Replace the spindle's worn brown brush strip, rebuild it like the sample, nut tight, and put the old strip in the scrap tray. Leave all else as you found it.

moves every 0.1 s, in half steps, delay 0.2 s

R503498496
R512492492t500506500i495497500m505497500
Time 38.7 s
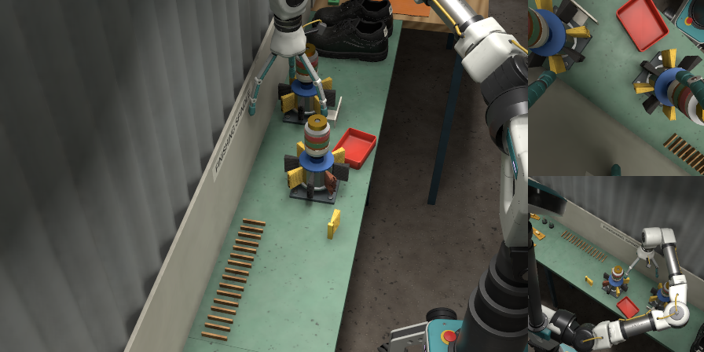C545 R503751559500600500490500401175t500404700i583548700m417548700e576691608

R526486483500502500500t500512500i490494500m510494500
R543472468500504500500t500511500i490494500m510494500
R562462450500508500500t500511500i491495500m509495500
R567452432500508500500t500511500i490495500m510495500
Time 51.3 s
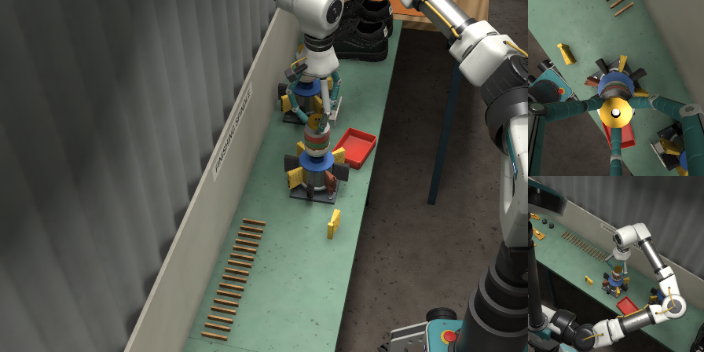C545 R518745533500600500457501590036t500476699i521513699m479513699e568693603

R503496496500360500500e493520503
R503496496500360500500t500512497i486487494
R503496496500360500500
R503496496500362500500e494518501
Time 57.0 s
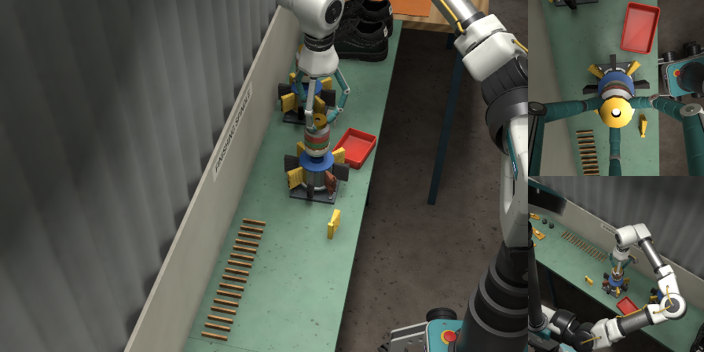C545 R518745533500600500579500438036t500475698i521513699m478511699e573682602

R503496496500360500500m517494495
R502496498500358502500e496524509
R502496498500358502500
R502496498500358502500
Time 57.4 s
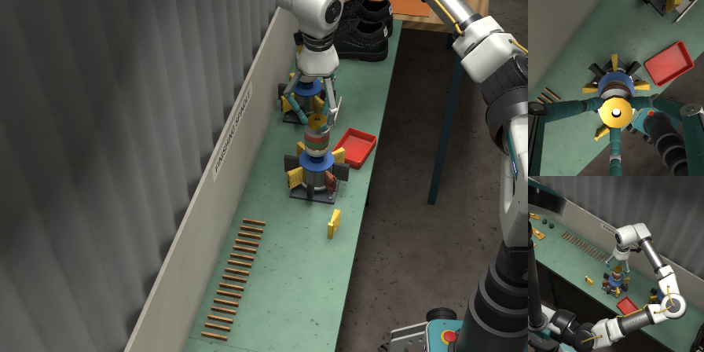C545 R518745533500600500600500505036t500475698i521513699m479511699e572685602

R502496498500360500500
R502496498500360500500i486489495m517495495e494522507
R502496498500360500500
R500496498500360502500
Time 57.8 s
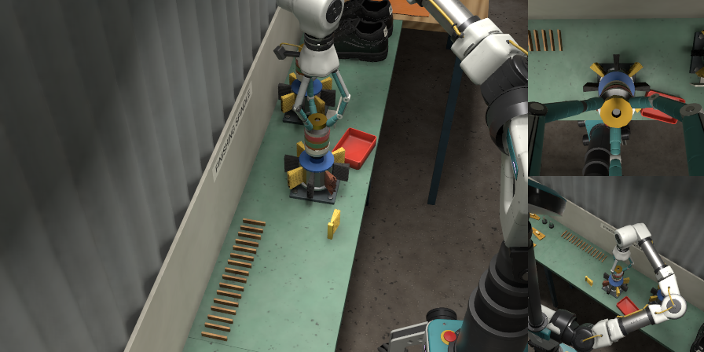C545 R518745533500600500555500584036t500475698i521512698m479511699e570689603

R500496498500360502500e495522505
R500496498500358500500
R500496498500358500500
R500496498500358500500e493520503
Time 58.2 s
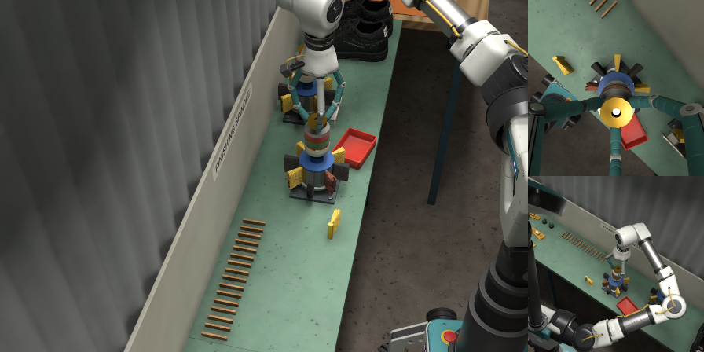C545 R518745533500600500476500597036t500475699i522512699m479512699e568692603

R501496496500360500500
R501496496500360500500
R501496496500360500500e495516503
R501496496498358500500
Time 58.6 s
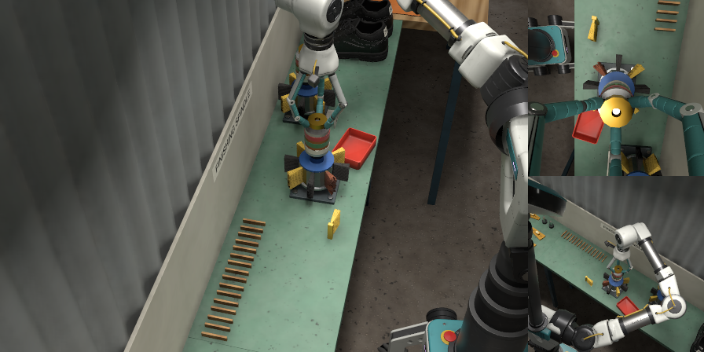C545 R518745533500600500412500548036t500475699i522512699m479512699e566696603

R501496496500362500500
R501498496500380500500
R503496495500406500500e496514501
R503496495500442500500
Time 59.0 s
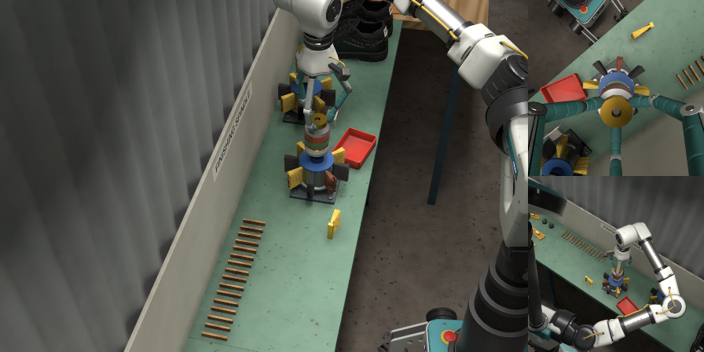C545 R518745533500600500404500470036t500475699i522512699m479512699e565698603

hold
hold
R503496496500498500500m517496495
hold
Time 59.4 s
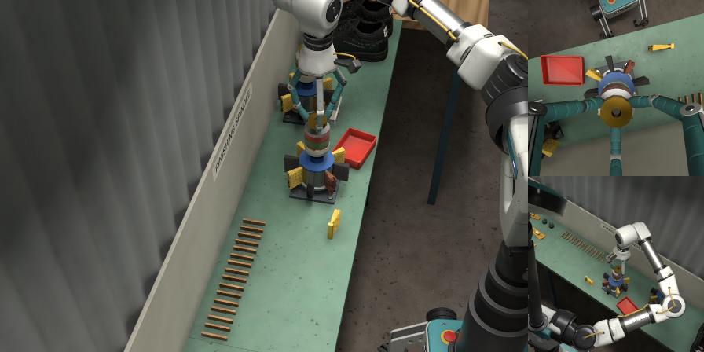C545 R518745533500600500415500447036t500475699i522512699m479512699e564699603

hold
R503496495500508500500t500508498i489493497m513496497
R503496495500518500500t500503499i496497499m504499499
R503496495500546500500t500499500i501500500m499500500
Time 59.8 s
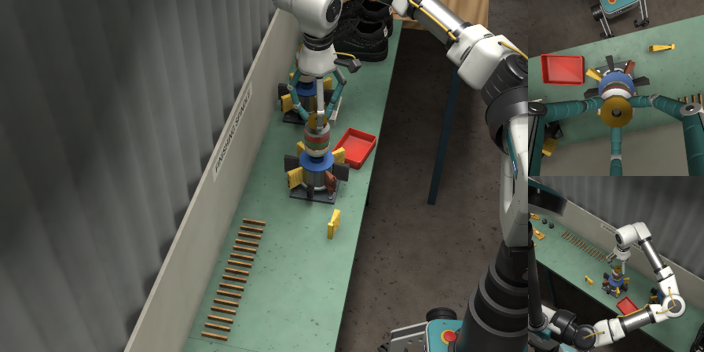C545 R518745533500600500415500447037t500475699i522512699m479512699e564699603

R503498495500574500500t500499500i501501500m499500500e511494506
R503498496500604500500t500499500i501501500m499501500
R502498498500620500500t500498500i502502500m499501500
R502498498500630500500t500497500i503502500m497501500e515484505
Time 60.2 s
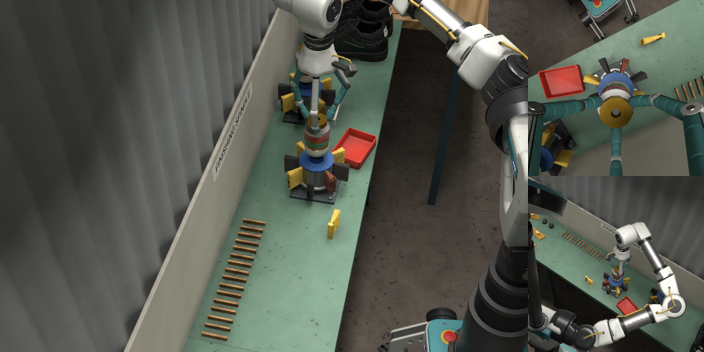C545 R518744533500600500402500482041t500473699i524513699m477514699e565698603

R502498498500632500500
R503498496500634500500
R502498498500634498500t500499500i501501500m498501500
R500498498500634498500t500498500m498501500e510488502
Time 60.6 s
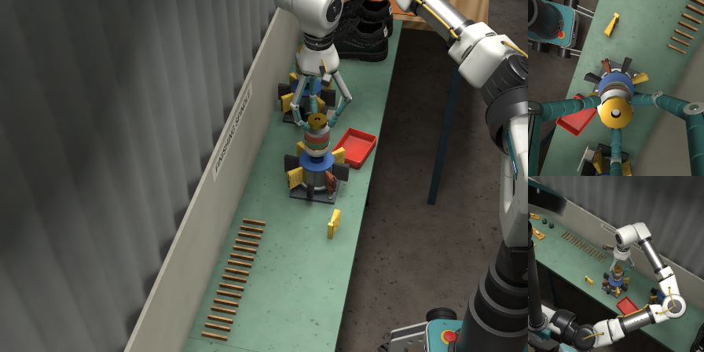C545 R518744533500600499417500555047t500470699i526515699m474515699e567695603

R500496498500634500500i501501500
R503496496502634500500e516480503
R503498496502634500500t500499501
R502498498500634500500
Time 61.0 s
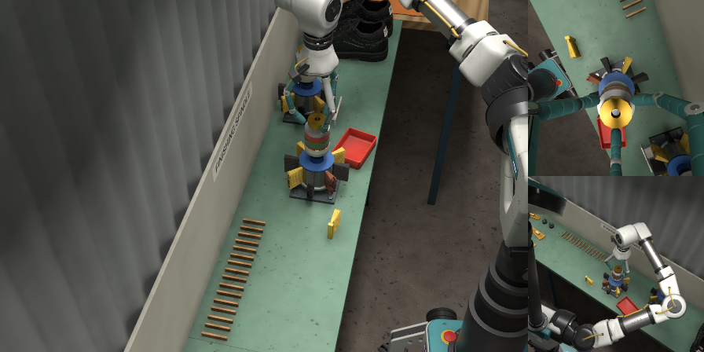C545 R518744533500600499480501598051t500468699i527516699m473516699e568692603

R502498498500634500500e514482501
R502496498500634500500
R503498496502634500500
R503498496500632500500
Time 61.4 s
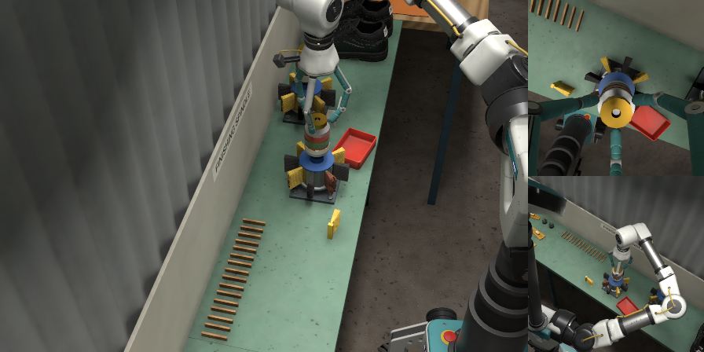C545 R518744533500600499556501583051t500467700i528516699m473516699e570689603

R503498496500632500500e512484501
R502496498500634500500
R503496496500634500500
R501498496500634498500e509482496
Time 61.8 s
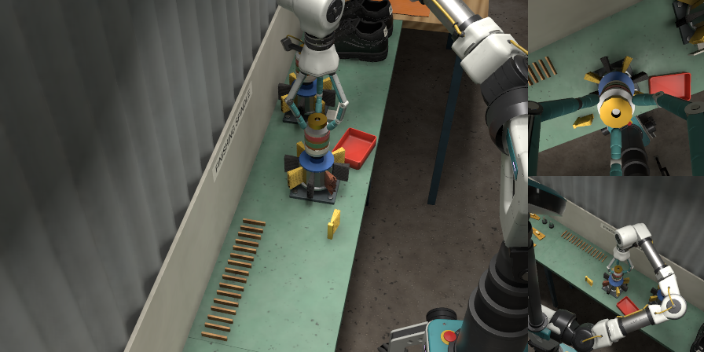C545 R518744533499600500598501519051t500467700i528516699m473516699e572685602

R500498498500634498500
R500498498500634500500
R502496498502634500500e513480497
R503498496502634500500
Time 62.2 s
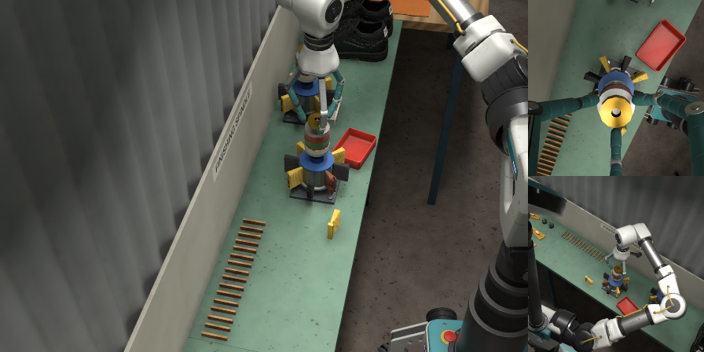C545 R518744533500600500583500444051t500467700i528516699m473516699e573682601

R503498496500630500500
R503498496500614500500e511482496
R502498498500592500500
R500498498500558500500
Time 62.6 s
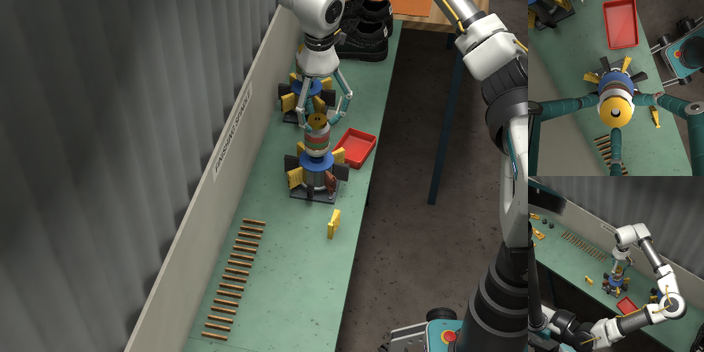C545 R518744533500600500522500402051t500467700i528516699m473516699e575678600

hold
hold
hold
hold
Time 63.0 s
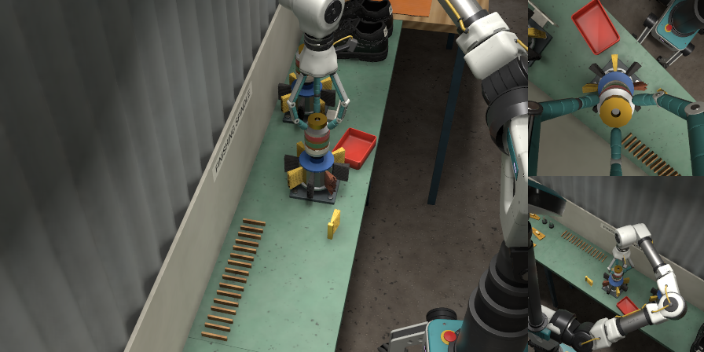C545 R518745533500600500496500400051t500467700i528516699m473516699e576677600

Rt500506500i496498501m504497501
R503496496500496500500t500512500i491495501m509495501
R503496496500486500500t500511500i490494500m510494500
R503498496500468500500t500504499i495497498m505497498
R502498498500432500500t500508497i490494496m511494496
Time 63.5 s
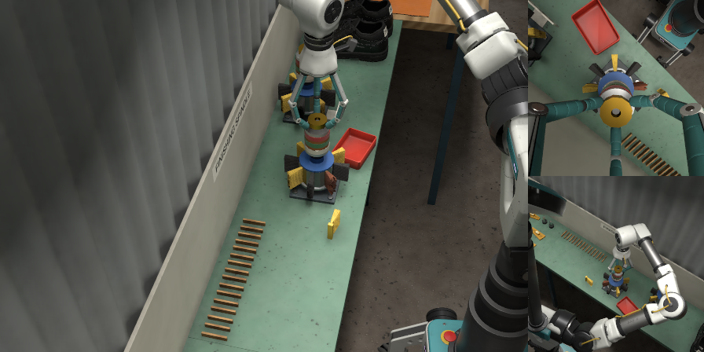C545 R518744533500600500499500400038t500475700i522513700m477513701e576677600

R502498498500396500500t500514495i484490494m518491493e494520509
R502496498500372500500
R503496496500362500500i485488495
R503496496500360502500m517490494e492526509
